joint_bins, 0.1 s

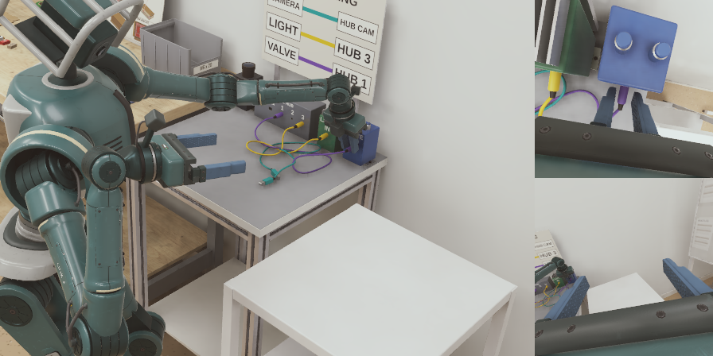R joints 36 44 31 141 -100 86 11, 376 -271 427, 86 50 -7, 50 -86 8, 110. L joints 67 33 -42 44 35 -83 50, 651 463 60, 25 28 -93, 77 -64 1, 24. Torso joints 402. Base. Camera 490 -1444 1100, -3 85 -52, 100 7 6

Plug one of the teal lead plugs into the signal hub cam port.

128 128 128 128 128 128 128 255 123 136 131 152 132 116 129 57 128 128 128 128
